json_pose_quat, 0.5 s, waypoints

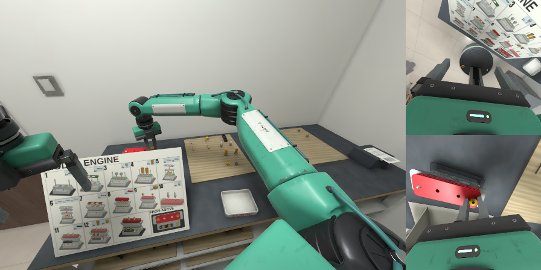R 704 -112 144, -1 0 -100, 2 -100 0, 20. L 411 124 317, 0 0 -100, 0 -100 0, 110. Base. Head -32 33. Camera 131 -47 558, 71 -45 -55, -53 -85 0
{"right": {"position": [0.704, -0.112, 0.144], "rotation": [0.002, 1.000, 0.012, -0.004], "gripper": 0.020}, "left": {"position": [0.411, 0.124, 0.317], "rotation": [0.000, -1.000, 0.000, 0.000], "gripper": 0.110}, "base": [0.000, 0.000, 0.000], "head": [-0.560, 0.577]}

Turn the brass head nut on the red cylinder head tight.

{"right": {"position": [0.703, -0.113, 0.144], "rotation": [0.002, 0.884, -0.467, -0.002], "gripper": 0.000}}
